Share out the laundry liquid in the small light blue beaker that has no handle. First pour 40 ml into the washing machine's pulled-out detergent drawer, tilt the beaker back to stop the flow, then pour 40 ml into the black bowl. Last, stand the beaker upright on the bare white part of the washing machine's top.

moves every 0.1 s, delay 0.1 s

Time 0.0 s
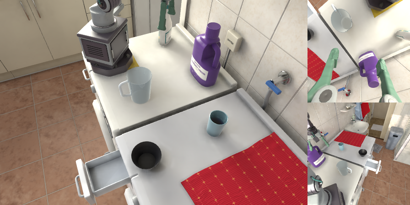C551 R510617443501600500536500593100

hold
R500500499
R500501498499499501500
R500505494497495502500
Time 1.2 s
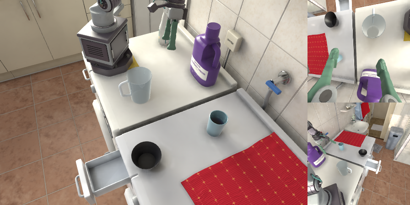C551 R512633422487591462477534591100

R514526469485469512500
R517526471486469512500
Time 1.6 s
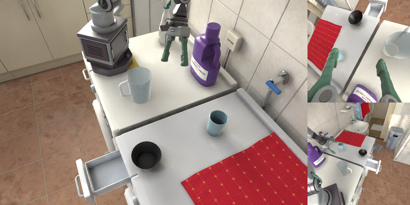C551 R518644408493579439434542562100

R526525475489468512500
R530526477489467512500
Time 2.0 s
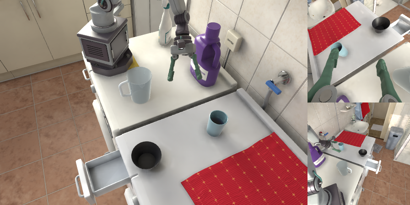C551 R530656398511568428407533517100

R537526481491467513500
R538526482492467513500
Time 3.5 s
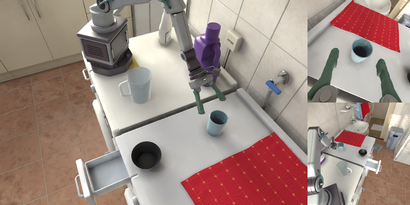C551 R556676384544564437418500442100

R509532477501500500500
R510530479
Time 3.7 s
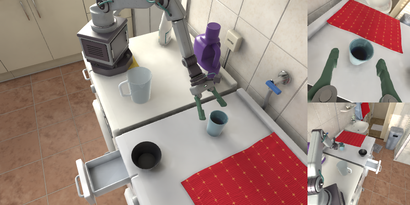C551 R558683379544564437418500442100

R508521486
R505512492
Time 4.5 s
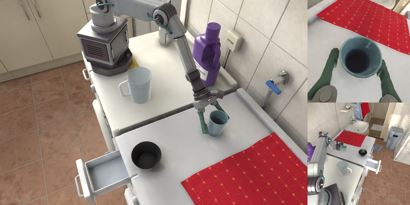C551 R560691373544565438418500442092

R501500500500500500473
hold
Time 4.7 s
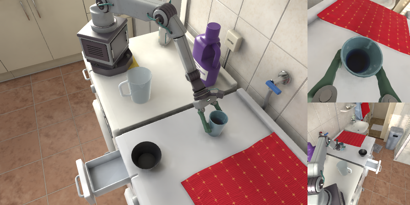C551 R560691373544565438418500442067

R500500500
R500499500
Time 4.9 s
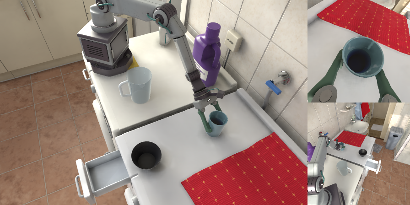C551 R560691373544565438418500442066

R500494500
R500487499
R500473499
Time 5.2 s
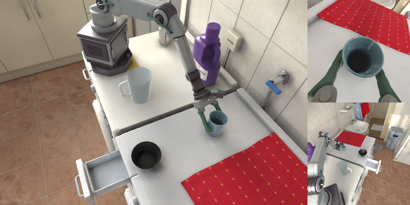C551 R560690373544565438418500442066

R500464500
R501468500
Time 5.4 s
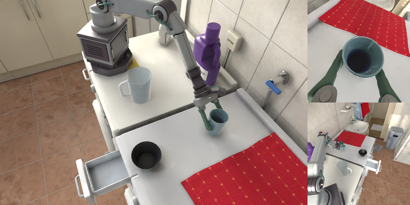C551 R560683373544565438418500442066

R501480500
R500491500
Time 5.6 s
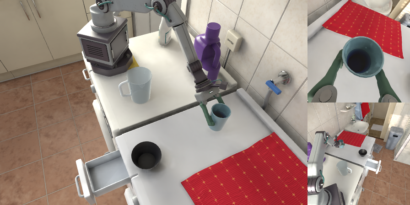C551 R560677373544565438418500442066

hold
hold
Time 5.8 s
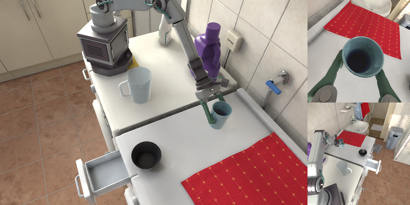C551 R560676373544565438418500442066

R499499499
R497498499500501500500
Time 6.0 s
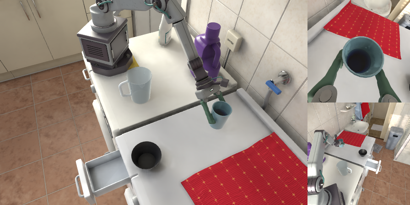C551 R560676373544565438418500442066

R492496497500502500500
R485494495499503500500
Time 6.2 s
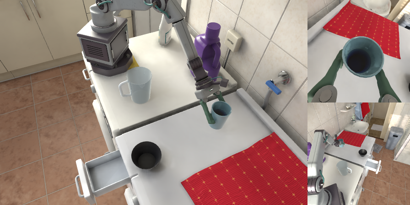C551 R558675372543565437417500444066

R475491492499505500500
R465490490500507500500
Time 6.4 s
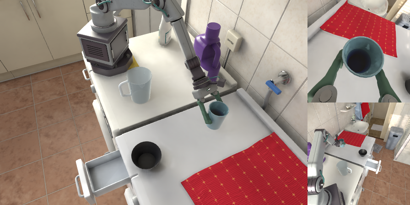C551 R552673371540564435415500448066

R455489486500509500500
R447489483500511500500
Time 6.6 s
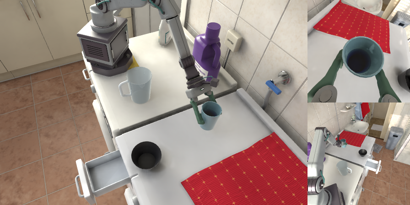C551 R541671367536564432411500454066

R440491481500512500500
R436494480500513501500
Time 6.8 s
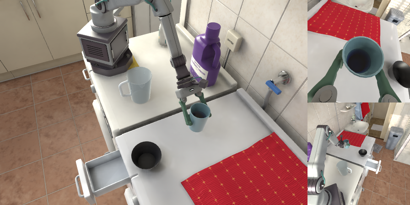C551 R532669364531564430409500460066

R433497479499513504500
R431498479498514508500
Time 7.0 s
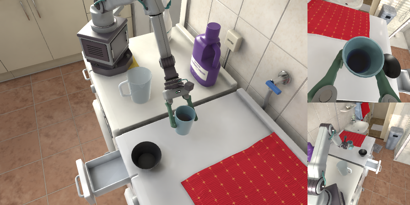C551 R517669360523564427405498468066

R429499479497514512500
R429500479496513515500
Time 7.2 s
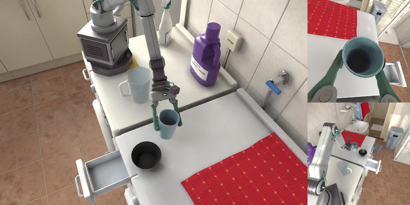C551 R502668356510564424403490478066

R427503480497513517500
R426507481498513518500
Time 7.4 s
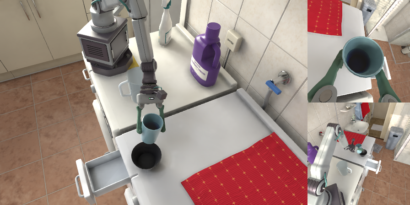C551 R487669351496563422403478488066

R426513481498513519500
R427519482499513519500
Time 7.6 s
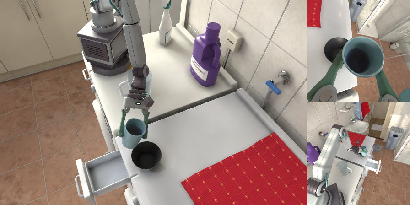C551 R467672346476559423408462499066

R431524484500513518500
R436527486501512518500
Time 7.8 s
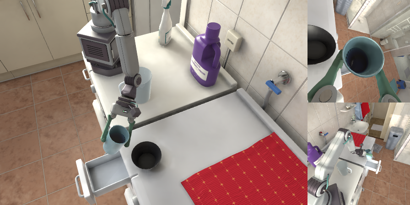C551 R452678343461556426414450508066

R445528489502510518500
R454527492502508516500
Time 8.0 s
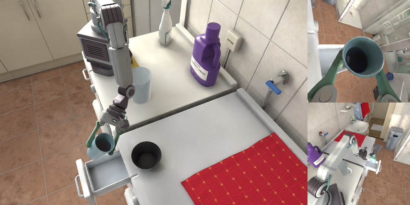C551 R441684341449551431422439513066

R467522494502506513500
R478516496502504510500
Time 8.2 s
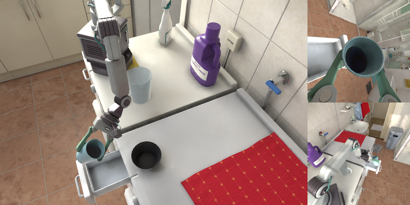C551 R434688340442547433428433515066

R488510498501502506500
R495505500
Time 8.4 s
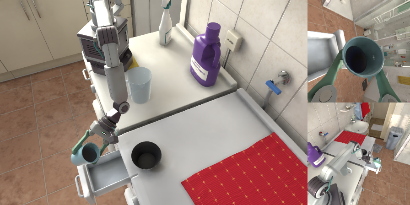C551 R432690339440546434430430515066

R498501500500500501500
hold
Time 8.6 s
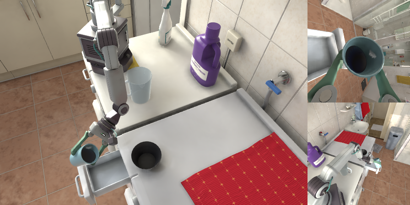C551 R432690339440545434430430515066

R500500500
hold
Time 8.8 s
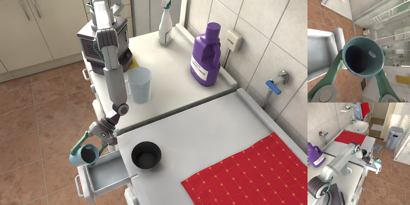C551 R432690339440545434431430515066

hold
R501499500501500501500
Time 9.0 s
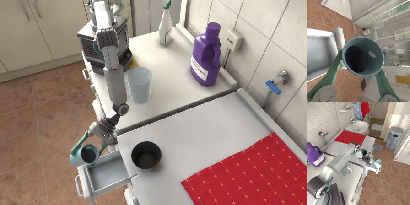C551 R432690339440545434431429515066

R500499500501500503500
R500499499501500506500
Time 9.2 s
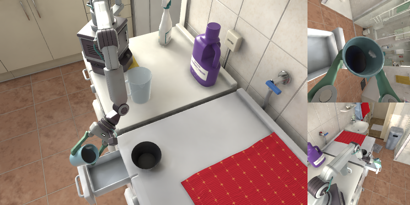C551 R432690339439545435432428514066

R500499499502500509500
R500497500503500512500
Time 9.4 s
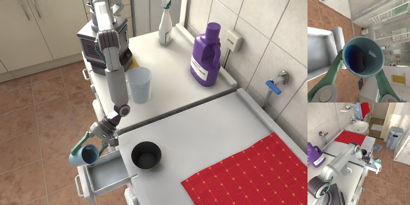C551 R432690339436542436437424514066

R500495500503500513500
R500494500502500513500
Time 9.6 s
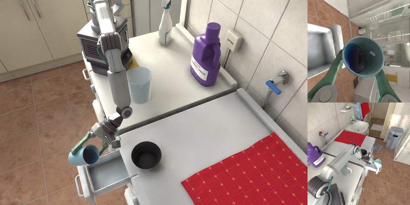C551 R432689339432537437445418512066

R500494500502499511500
R500495500502499508500
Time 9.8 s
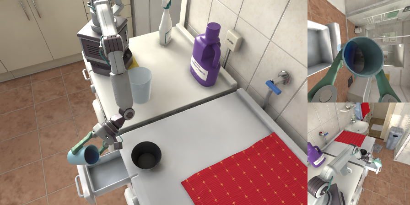C551 R432688339429532437452413510066

R500496500501500506500
R501497500500500504500
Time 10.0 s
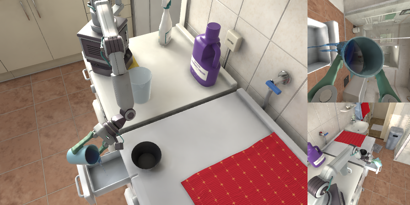C551 R432687339428529437456411509066

R501498500500500503500
R500498500501500503500
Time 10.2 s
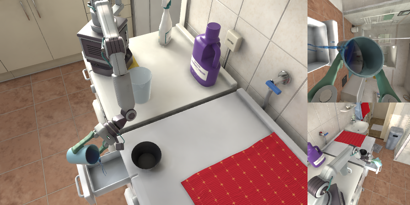C551 R432687339427527437458409509066

hold
R500499500500500502500
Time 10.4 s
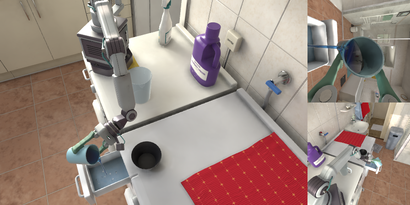C551 R432687339427527437459409508066

R500498500500500503500
R500498500501500503500
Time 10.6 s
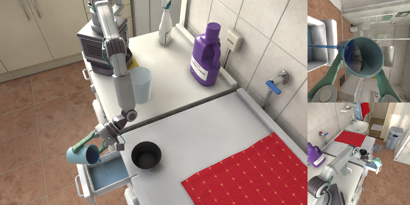C551 R432686339426525437461408508066

R500498500501500503500
hold
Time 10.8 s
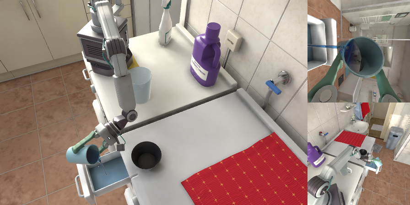C551 R432686339426524438463407507066

R501498499500500502500
hold
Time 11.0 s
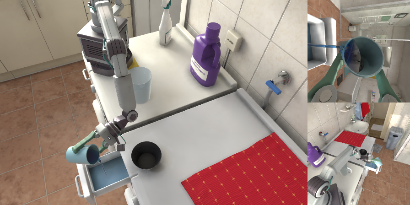C551 R432686339426523438464407507066

R500499500500500501500
hold
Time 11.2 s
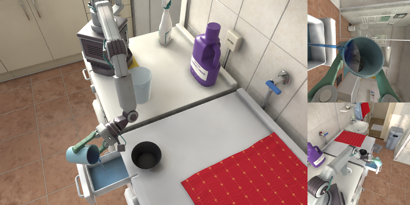C551 R432686339425523438465407507066

hold
hold
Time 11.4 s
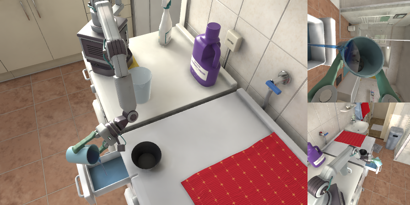C551 R432686339425523438465407507066

hold
hold
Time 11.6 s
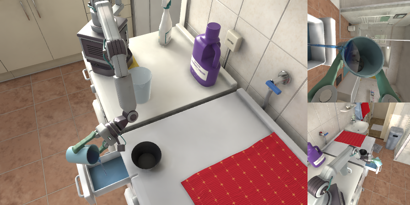C551 R432686339425523438465407507066

hold
R500500500500500499500
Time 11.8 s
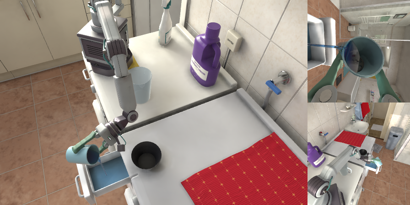C551 R432686339425523438465407507066

R500502500499500497500
R500505500498500491500
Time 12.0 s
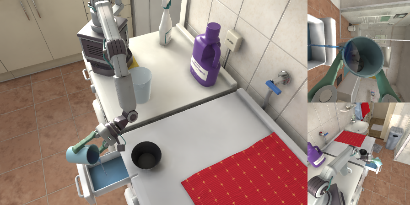C551 R432687339426525437462408508066

R499507500497500485500
R500508500496500479500
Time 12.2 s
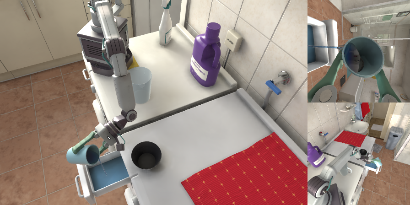C551 R432688339429531437453412510066

R501508500495500476500
R503504500495501474500
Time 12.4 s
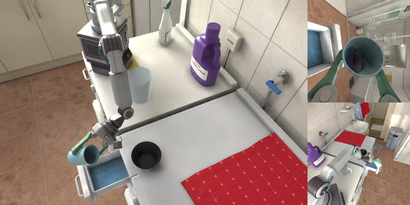C551 R432690339435540435438422513066

R504500500495501475500
R504499500496500478500
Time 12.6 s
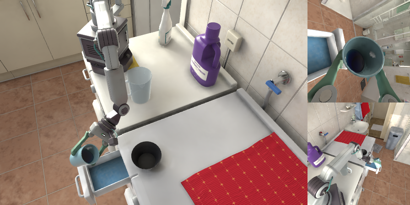C551 R433690339444550434425436516066

R503500499496500482500
R503500499497500488500
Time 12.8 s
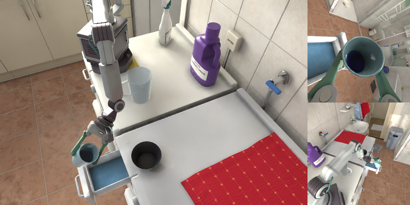C551 R433690339451555432416448518066

R502499500499500494500
hold
